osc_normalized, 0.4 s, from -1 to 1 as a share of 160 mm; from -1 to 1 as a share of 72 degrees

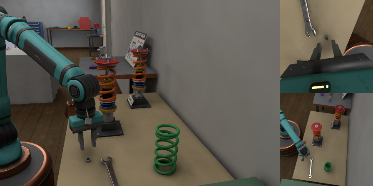R 381 -556 73, 0 0 -100, -100 -5 0, 34. Camera 194 -1256 529, 47 82 -33, 87 -49 3

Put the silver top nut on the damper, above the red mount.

[-0.003, -0.003, -0.287, 0.000, 0.000, -0.007, 0.39]
